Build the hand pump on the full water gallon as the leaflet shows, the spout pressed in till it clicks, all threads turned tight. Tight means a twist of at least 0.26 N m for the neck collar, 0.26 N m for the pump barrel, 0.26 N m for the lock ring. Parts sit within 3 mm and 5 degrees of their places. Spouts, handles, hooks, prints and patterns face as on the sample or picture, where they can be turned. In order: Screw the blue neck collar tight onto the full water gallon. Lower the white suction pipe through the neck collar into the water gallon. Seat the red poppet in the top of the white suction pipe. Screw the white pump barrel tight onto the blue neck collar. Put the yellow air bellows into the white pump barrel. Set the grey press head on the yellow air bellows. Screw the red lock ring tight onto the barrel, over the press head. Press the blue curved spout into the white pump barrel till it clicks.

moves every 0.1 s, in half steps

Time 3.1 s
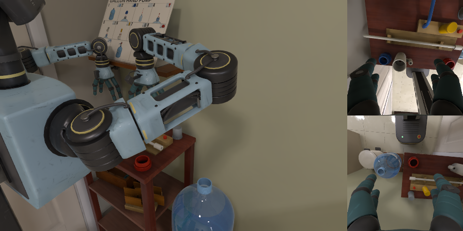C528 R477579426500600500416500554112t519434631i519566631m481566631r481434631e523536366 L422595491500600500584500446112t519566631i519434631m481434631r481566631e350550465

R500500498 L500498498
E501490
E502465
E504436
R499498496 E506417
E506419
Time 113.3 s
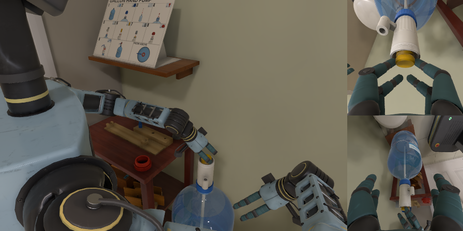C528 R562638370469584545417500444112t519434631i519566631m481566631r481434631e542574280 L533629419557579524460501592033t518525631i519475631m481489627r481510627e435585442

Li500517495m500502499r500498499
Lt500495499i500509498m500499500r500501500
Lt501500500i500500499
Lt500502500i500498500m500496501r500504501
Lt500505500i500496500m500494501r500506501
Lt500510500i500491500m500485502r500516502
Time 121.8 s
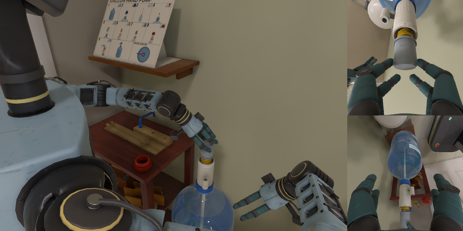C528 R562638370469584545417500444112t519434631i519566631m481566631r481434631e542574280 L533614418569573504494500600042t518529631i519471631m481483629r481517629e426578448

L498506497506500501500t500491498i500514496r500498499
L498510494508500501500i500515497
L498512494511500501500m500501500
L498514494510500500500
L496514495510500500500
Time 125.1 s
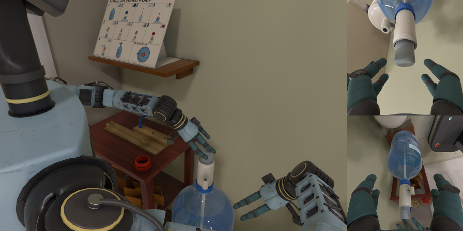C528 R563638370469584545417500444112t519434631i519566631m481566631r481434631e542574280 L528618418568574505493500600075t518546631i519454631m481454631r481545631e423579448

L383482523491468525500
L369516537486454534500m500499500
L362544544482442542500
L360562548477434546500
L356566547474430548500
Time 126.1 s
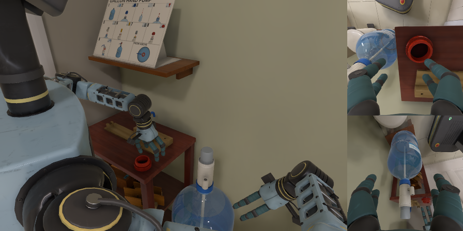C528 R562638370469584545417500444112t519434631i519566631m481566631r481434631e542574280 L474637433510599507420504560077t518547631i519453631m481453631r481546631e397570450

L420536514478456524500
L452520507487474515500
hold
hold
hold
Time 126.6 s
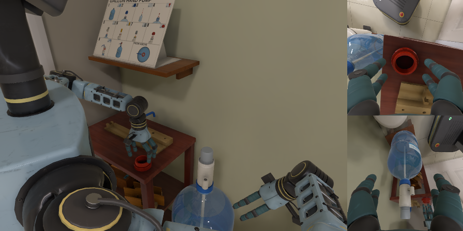C528 R562638370469584545417500444112t519434631i519566631m481566631r481434631e542574281 L466640434500600500411500546077t518547631i519453631m481453631r481546631e393567449

L499500498
L499502498
L499520496
L499540496
L499554496
L500556497t500496500i500505500m500505500r500494500
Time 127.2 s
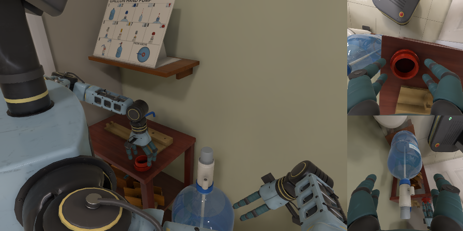C528 R562638370469584545417500444112t519434631i519566631m481566631r481434631e542574281 L466645434500600500411500546077t518547631i519453631m481453631r481546631e394570449

L498542497m500506500
Lt500496500i500505500r500494500
Lt500496500i500505500m500505500r500494500
Lt500496500i500505500m500505500r500494500
L499500498t500496500i500505500m500505500r500495500
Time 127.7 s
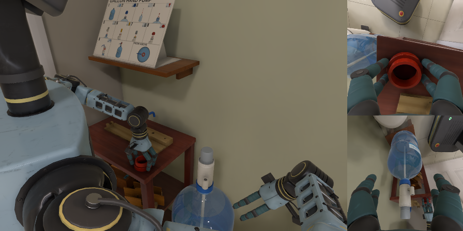C528 R562638370469584545417500444112t519434631i519566631m481566631r481434631e542574281 L466651434500600500411500546064t518540631i519460631m481460631r481539631e395572449

Lt500495500i500501500m500501500r500500501
Lt500495500i500499500
Lt500497500i500507500m500507500r500493500
Lt500489498i500521497m500521497r500479497
Lt500481496i500534492m500534492r500468492
Lt500478495i500536490m500536490r500465490
L499496498
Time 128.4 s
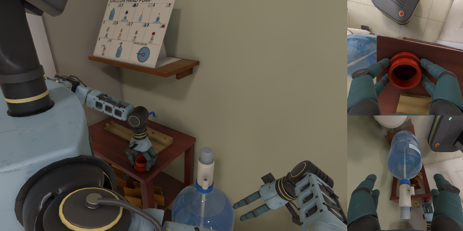C528 R562638370469584545417500444112t519434631i519566631m481566631r481434631e542574281 L466651434500600500411500546057t519536631i519463631m481463631r481537631e395572449

L499474498
L500446497500498500500
L512416496500486500500
L528400491500468503500
L559402484499434506500e558508513
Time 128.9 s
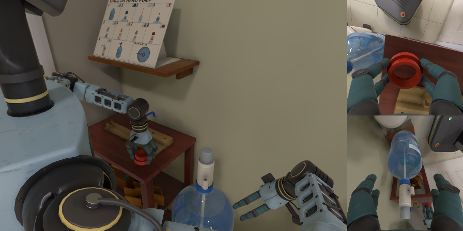C528 R562638370469584545417500444112t519434631i519566631m481566631r481434631e542574281 L468640433500600500409500541057t519536631i519463631m481463631r481537631e394569449

L588414477498402507500e597526513
L612426471496378508500e621536509
L621434466495368507500e634536499
L623442465497362505500e632530491
L621446466497362502500
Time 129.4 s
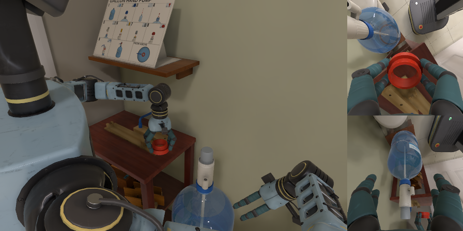C528 R563638370469584545417500444112t519434631i519566631m481566631r481434631e542574281 L488625428496600496406495465057t519536631i519463631m481463631r481537631e416575450

L620454465500360500500
L621458466502360499500
L621464466504360499500
L621470469507362499500
L621474469508362501500e618492443
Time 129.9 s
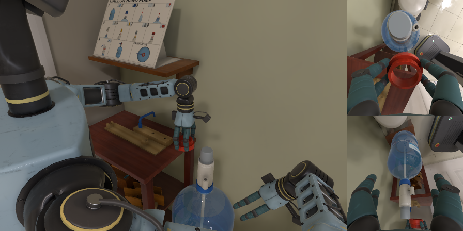C528 R562638370469584545417500444112t519434631i519566631m481566631r481434631e542574280 L513617422500600495475495403057t519536631i519463631m481463631r481537631e440577444

L618478469511364501500e615484436
L594494474510390503500
L565510482508422501500
L534518491504458499500
hold
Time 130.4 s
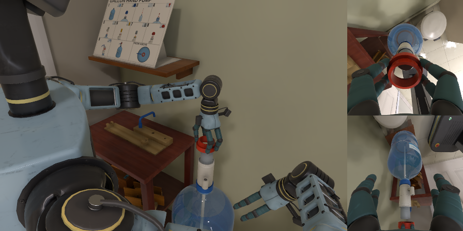C528 R563638370469584545417500444112t519434631i519566631m481566631r481434631e542574280 L531616418499600500543500410057t519536631i519463631m481463631r481537631e457576434

hold
hold
hold
hold
L497500500
L497502500
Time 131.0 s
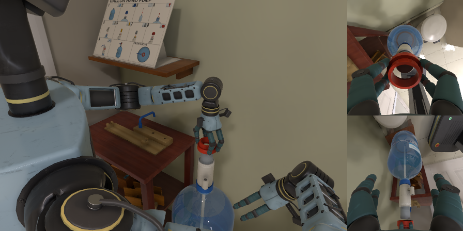C528 R563638370469584545417500444112t519434631i519566631m481566631r481434631e542574280 L531617418500600500545500411057t519536631i519463631m481463631r481537631e457576433

L497506500
L497510500
L497512500
L497514500
L498514501
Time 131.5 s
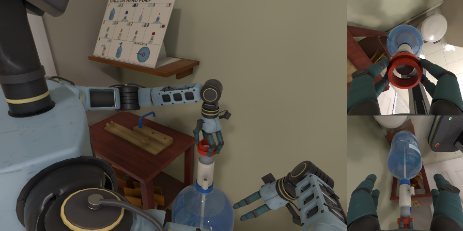C528 R563638370469584545417500444112t519434631i519566631m481566631r481434631e542574280 L531620418500600500545500411057t519536631i519463631m481463631r481537631e457577433

L498514501
L497514500
L497514500
L497514500
L497514500
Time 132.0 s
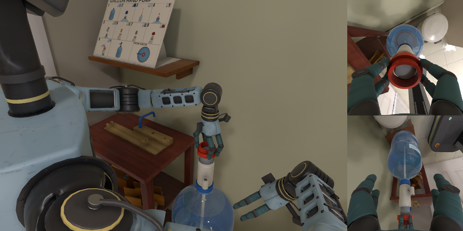C528 R563638370469584545417500444112t519434631i519566631m481566631r481434631e542574280 L531623418500600500545500411057t519536631i519463631m481463631r481537631e457578433

L497514500
L498514497
L497514500
L497514500
L497514500
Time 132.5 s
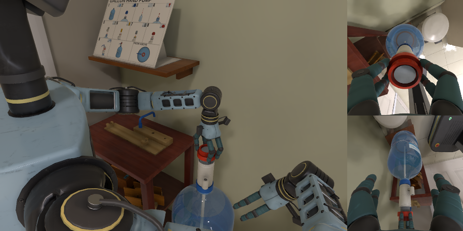C528 R563638370469584545417500444112t519434631i519566631m481566631r481434631e542574280 L531626418500600500545500411057t519536631i519463631m481463631r481537631e456579433

L497512500
L497512500
L497514500
L496514498502498496500
L495514497505498493500
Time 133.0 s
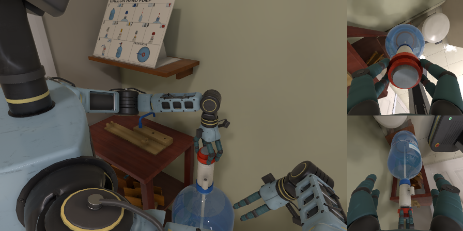C528 R563638370469584545417500444112t519434631i519566631m481566631r481434631e542574280 L531629418501600500546500411057t519536631i519463631m481463631r481537631e456581432

L492514496509500488500
L494510499507500489500
L497506500
L500504500499500498500
L501506502495500504500
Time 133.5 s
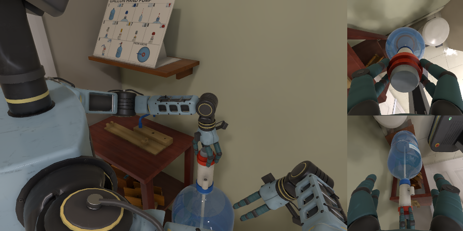C528 R562638370469584545417500444112t519434631i519566631m481566631r481434631e542574280 L531631418505600503546501411057t519536631i519463631m481463631r481537631e453582433

L501506502493500508500
L500504500495500509500
L499506498496500508500
L497508500
hold
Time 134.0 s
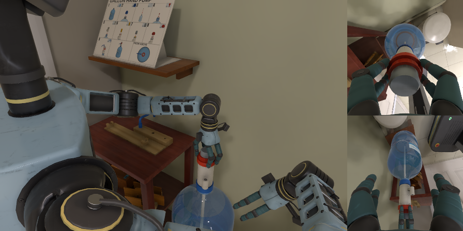C528 R563638370469584545417500444112t519434631i519566631m481566631r481434631e542574280 L531632418500600500546500411057t519536631i519463631m481462631r481537631e456582432

L497504500
hold
hold
L497502500500544500500
L497502500500590500500e502486506
L497502500500628500500
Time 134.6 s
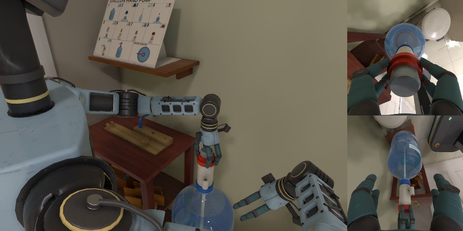C528 R562638370469584545417500444112t519434631i519566631m481566631r481434631e542574280 L531632418500600500530500404057t519536631i519463631m481462631r481537631e456582432

L497502500499642498500i501535490m501535490r501466490
L497502500499646498500i501535490m501535490r501466490
L497502500500646500500i501535490m501535490r501466490
L500502500500646500500i501535490m501535490r501466490e505482503
L500502500500648500500i501535490m501535490r501466490
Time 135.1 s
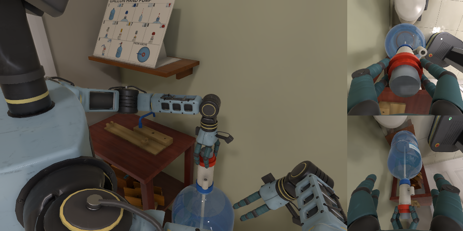C528 R562638370469584545417500444112t519434631i519566631m481566631r481434631e542574280 L531633418500600500437500422057t519536631i519463631m481463631r481537631e456579433

L500502500498648501500i501535490m501535490r501466490
L500502500498648501500i501535490m501535490r501466490
L500502500500648500500i501535490m501535490r501466490
L500502500500648500500i502534490m502534490r502466490e504484502
L499502498500648500500i502534490m502534490r502465490
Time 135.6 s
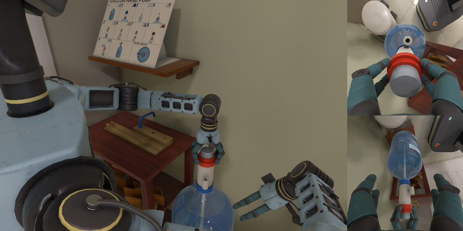C528 R562638370469584545417500444112t519434631i519566631m481566631r481434631e542574280 L531633418500600500401500512057t519536631i519463631m481463631r481537631e456576434

L500502500500646500500i502534490m502534490r502465490
L500502500498646501500i502534490m502534490r502465490
L500502500498648501500i502534490m502534490r502465490
L499502498500648500500i502534490m502534490r502465490
L499502498500648500500i502534490m502534490r502465490e504486502
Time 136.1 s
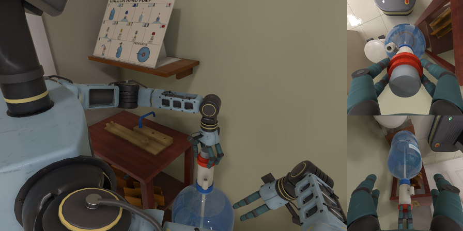C528 R562638370469584545417500444112t519434631i519566631m481566631r481434631e542574280 L531633418500600500457500590057t519536631i519463631m481463631r481537631e456574435

L499502498500648500500i502534490m502534490r502465490
L499502498500648500500i502534490m502534490r502465490
L499502498500648500500i502534490m502534490r502465490
L500502497500648500500i502534490m502534490r502465490
L500502497500648500500i502534490m502534490r502465490
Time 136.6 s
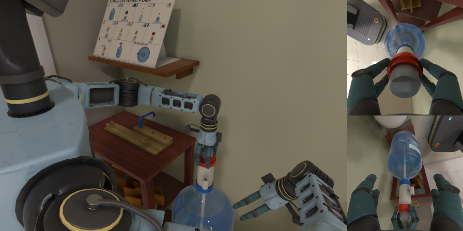C528 R562638370469584545417500444112t519434631i519566631m481566631r481434631e542574280 L531633418500600500553500585057t519536631i519463631m481463631r481537631e457572435

L500502497500648500500i502534490m502534490r502465490e506488498
L499502498500646500500i502534490m502534490r502465490
L499502498500640500500t499484497i502526494m502526494r502473494
L499502498500602500500t500495499i501509499m501509499r501491499
L499502498500560500500t500501500i500499500m500499500r500501500
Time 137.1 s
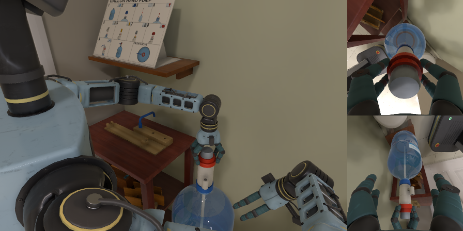C528 R562638370469584545417500444112t519434631i519566631m481566631r481434631e542574280 L531633418500600500600500506058t519536631i519462631m481462631r481537631e457570436

Lt500503500i500497500m500497500r500503500
Lt500505500i500496500m500496500r500505500
Lt500506500i500496500m500496500r500505500
Lr500503500
Lt500501500i500499500m500499500
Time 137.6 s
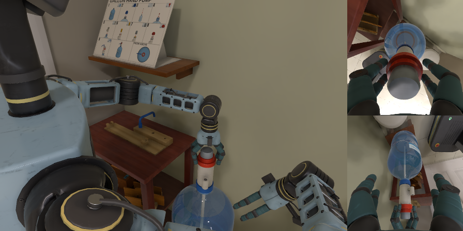C528 R563638370469584545417500444112t519434631i519566631m481566631r481434631e542574280 L531634418500600500600500495070t519543631i519457631m481457631r481543631e457570436

L497498500500492500500
L497498500500454500500
L497498500500410500500
L497498500500374500500e505504496
L497498500500356500500
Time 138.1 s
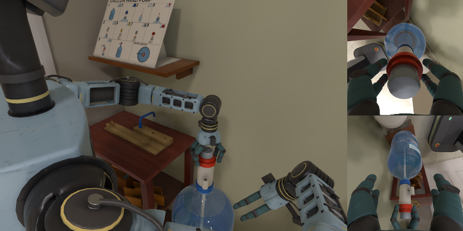C528 R563638370469584545417500444112t519434631i519566631m481566631r481434631e542574280 L531633418500600500595500532069t519543630i519457631m481457631r481543631e457571436

L497498500500350500500
L497500500500348500500
L497500500500350500500
L499500498500350500500e503508495
L499498498500350500500
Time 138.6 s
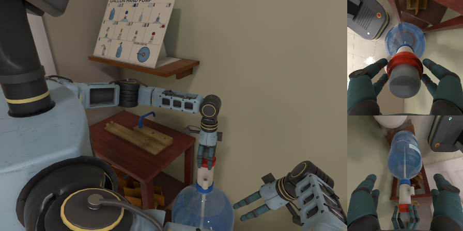C528 R563638370469584545417500444112t519434631i519566631m481566631r481434631e542574280 L531633418500600500521500598069t519543630i519457631m481457631r481543631e457572435

L497500500501348502500
L497500500501348502500
L497498500500348500500e502508496
L497498500500348500500
L497498500500350500500
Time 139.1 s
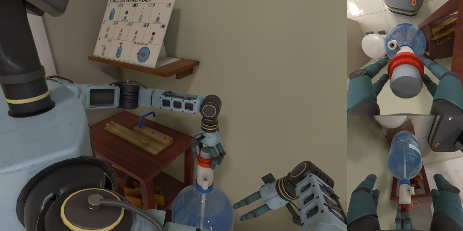C528 R563638370469584545417500444112t519434631i519566631m481566631r481434631e542574280 L531633418500600500426500567069t519543630i519457631m481457631r481543631e456574435

L497500500500350500500
L497500500500350500500
L497498500502348499500e501512494
L497500500502348499500
L497498500502348499500
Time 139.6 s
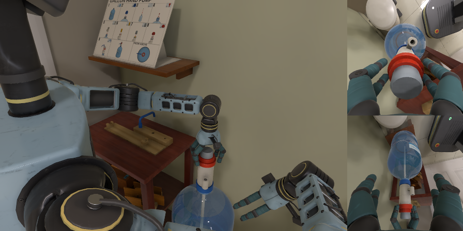C528 R563638370469584545417500444112t519434631i519566631m481566631r481434631e542574280 L531633418500600500405500470069t519543630i519457631m481457631r481543631e456577434

L496500498500350500500
L496498498500350500500e502512493
L497498500500350500500
L497500500500348500500
L497500500500348500500
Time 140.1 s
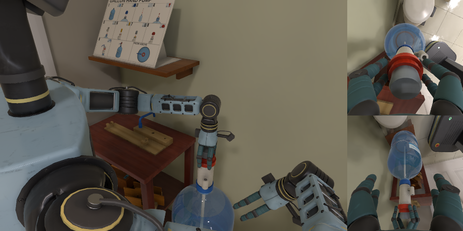C528 R563638370469584545417500444112t519434631i519566631m481566631r481434631e542574280 L531633418500600500477500403069t519543631i519457631m481457631r481543631e456580433

L497500500502348499500e501516492
L497498500500348500500
L497498500501350502500
L497498500500356500500
L497500500501396502500
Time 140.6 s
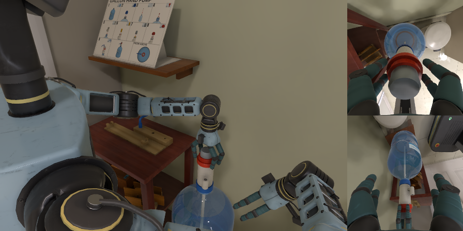C528 R563638370469584545417500444112t519434631i519566631m481566631r481434631e542574280 L531633418500600500572500431069t519543631i519457631m481457631r481543631e456584431

L499500498502440499500
hold
Lt500494500i500506500m500506500r500495500
L497498500
L497498500500500500500t500494500m500506500r500495500
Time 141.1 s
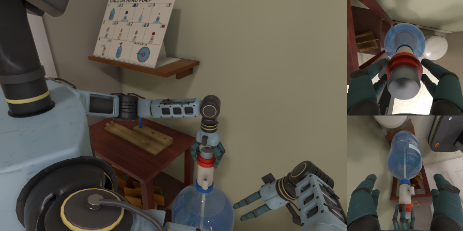C528 R563638370469584545417500444112t519434631i519566631m481566631r481434631e542574280 L531633418500600500588500452063t519538631i519459631m481460631r481540631e455585430

L497498500t500498500i500499500m500500501r500495500
Lt500496500i500507500m500506500r500494500
Lt500487499i500521498m500520498r500481498
Lt500479496i500534493m500534492r500470493
Lt500477495i500537490m500536490r500466490
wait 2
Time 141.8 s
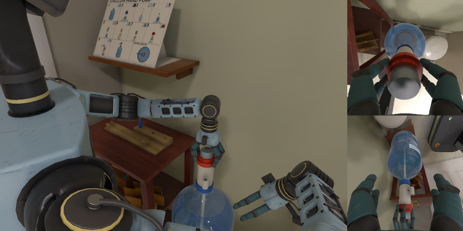C528 R562638370469584545417500444112t519434631i519566631m481566631r481434631e542574280 L531633418500600500588500452057t520535631i519461631m481462631r481536631e455585430

L497498500500546500500m500534491e504486505
L497498500500592500500i500535491
L497498500500630500500
L497498500500644500500
L497498500500650500500
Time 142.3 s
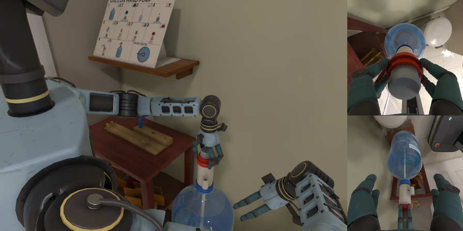C528 R563638370469584545417500444112t519434631i519566631m481566631r481434631e542574280 L531634418500600500548500412057t520535631i519461631m481462631r481536631e456582432

L498498501499650498500e502482509
L500498500497650500500
L500498500500650500500
L500498500500650500500
L500498500500652500500e505482503
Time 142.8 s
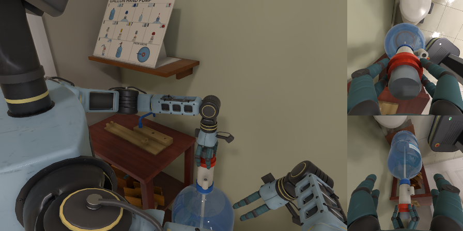C528 R562638370469584545417500444112t519434631i519566631m481566631r481434631e542574280 L531634418500600500449500414057t520535630i519462631m481463631r481536631e456579433

L500498500498652501500
L500498500498652501500
L502498499499650498500
L502498499499650498500e505482503
L500498497500650500500
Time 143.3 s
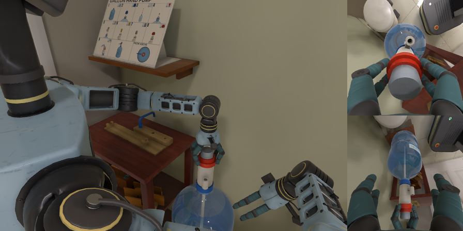C528 R562638370469584545417500444112t519434631i519566631m481566631r481434631e542574280 L531634418500600500400500501057t520535631i519462631m481463631r481536631e456576434

L500498497500650500500
L500498497500650500500
L500498497500650500500
L500498497500652500500
L500498497500652500500e509486498
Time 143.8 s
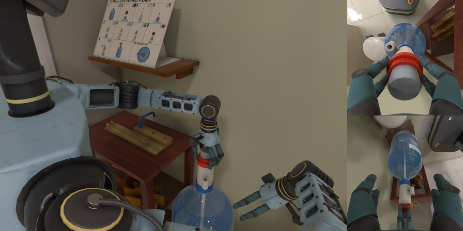C528 R562638370469584545417500444112t519434631i519566631m481566631r481434631e542574280 L531634418500600500450500586057t520535631i519462631m481463631r481536631e456574435

L500498497500652500500
L500498497500650500500
L498498497500650500500
L498498497500650500500
L498498497500650500500e504488499
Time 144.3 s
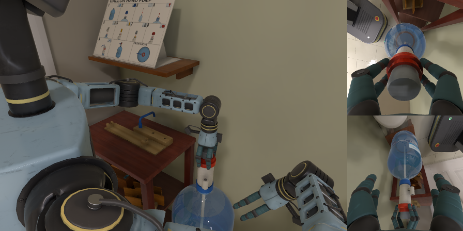C528 R563638370469584545417500444112t519434631i519566631m481566631r481434631e542574280 L531634418500600500549500587057t520535630i519462631m481463631r481536631e457572435

L499498498500650500500
L499498498500650500500i501535491m501534491r501467491
L499498498500644500500t499484497i501527494m501526494r501474494
L499498498500606500500t500494499i500509499m500509499r500491499
Lt500501500i500499500m500499500r500501500
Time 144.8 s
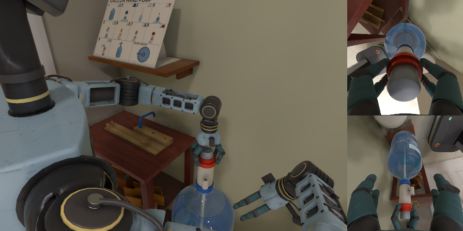C528 R563638370469584545417500444112t519434631i519566631m481566631r481434631e542574280 L531634418500600500600500508059t520536630i519461631m481462631r481537631e457570435

Lt500503500i500497500m500497500r500503500
L497498500t500505500i500496500m500496500r500505500
Lt499506500i500496500m500496500r500505500
hold
Li500501500m500499500r500502500
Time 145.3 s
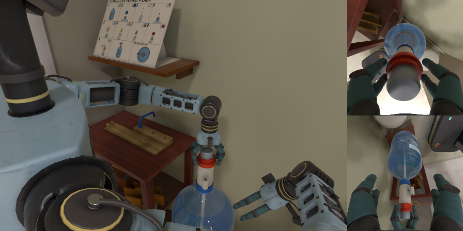C528 R563638370469584545417500444112t519434631i519566631m481566631r481434631e542574280 L531634418500600500600500497070t519542631i519456631m481457631r481542631e457570435

L497498500500494500500
L497498500500456500500m500501500
L497498500500414500500e503500498
L497500500500380500500
L497500500500364500500
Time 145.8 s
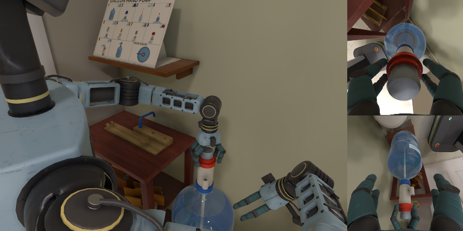C528 R563638370469584545417500444112t519434631i519566631m481566631r481434631e542574280 L531634418500600500595500532070t519543630i519457631m481457631r481543631e457570435

L497500500500358500500
L497498500500356500500
L497498500500356500500e502506496
L497498500502358499500
L497500500502358499500
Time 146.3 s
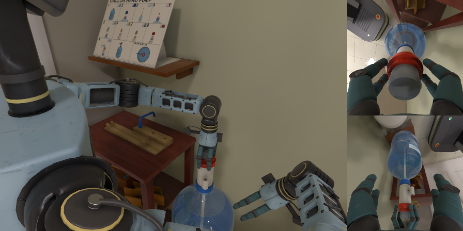C528 R563638370469584545417500444112t519434631i519566631m481566631r481434631e542574280 L531634418500600500526500597070t519543630i519457631m481457631r481543631e457572435

L497500500500364500500
L497500500500400500500
L497498500500442500500
hold
Lt499494501i500505500m500505500r500495500
